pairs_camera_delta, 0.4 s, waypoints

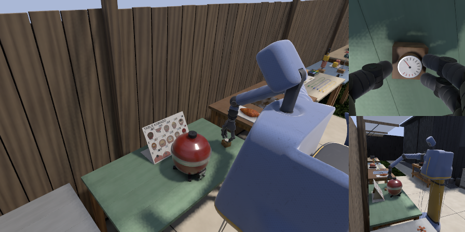R 457 191 1918, -5 85 53, -42 -50 76, 41, tips 0 -32 177, 15 31 178, -15 32 178. Base. Camera 1211, 3 -86 -51

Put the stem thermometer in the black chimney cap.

position x=+0 y=+11 z=+6 rotation rx=+0.1 ry=+0.2 rz=-0.2 grip=-2 thumb thumb_x=+0 thumb_y=+1 thumb_z=+0 index index_x=+0 index_y=-1 index_z=+0 middle middle_x=+0 middle_y=-1 middle_z=+0 | base forward=+0 left=+0 turn_left=+0.1
